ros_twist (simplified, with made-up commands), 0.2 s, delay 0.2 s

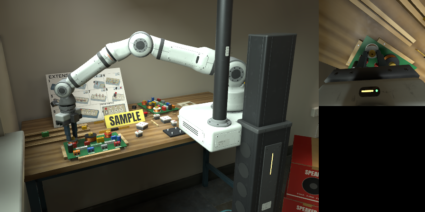R 306 664 50, 0 -1 -100, 65 -76 1, 28. Base. Camera -860 716 544, 88 -36 -31, -39 -92 -2

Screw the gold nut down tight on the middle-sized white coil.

twist: {linear: {x: 0.001, y: 0.001, z: -0.002}, angular: {x: -0.01, y: 0.01, z: 2.10}}
gripper: {position: 0.028}
cmd_vel: {linear: {x: 0.000, y: 0.000}, angular: {z: 0.00}}
